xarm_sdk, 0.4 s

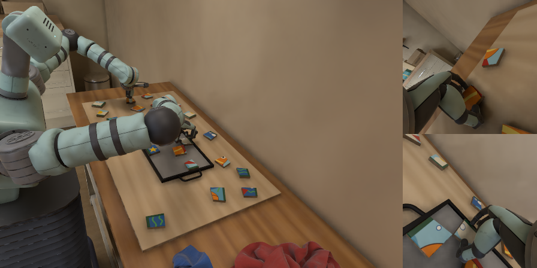R 621 -61 27, 1 0 -100, 100 2 1, 23, tips 13 14 91, 13 63 92, 6 37 53. L 529 373 12, 0 0 -100, -16 -99 0, 23, tips 14 -14 91, 14 -64 91, 5 -37 56. Base. Camera 194 -817 627, 46 70 -54, 86 -49 10
right.set_servo_cartesian([620.7, -60.6, 27.4, 179.6, 0.0, 91.0])
right.set_gripper_position(242)
right.move_thumb(13.1, 14.4, 91.2)
right.move_index(13.5, 62.5, 92.0)
right.move_middle(5.7, 37.4, 53.2)
left.set_servo_cartesian([529.2, 372.6, 12.4, 179.8, 0.1, -9.0])
left.set_gripper_position(246)
left.move_thumb(13.6, -14.2, 90.8)
left.move_index(13.8, -63.6, 91.5)
left.move_middle(5.5, -36.6, 56.4)
base.move(0.0, 0.0, 0.0)

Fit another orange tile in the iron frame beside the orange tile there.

right.set_gripper_position(255)
right.move_thumb(13.0, 12.9, 91.1)
right.move_index(13.6, 63.6, 92.0)
right.move_middle(5.7, 37.5, 53.2)
left.set_servo_cartesian([529.2, 372.7, 12.5, 179.8, 0.1, -9.0])
left.set_gripper_position(88)
left.move_thumb(14.1, -20.6, 89.6)
left.move_index(14.6, -57.4, 90.0)
left.move_middle(5.5, -36.6, 54.0)
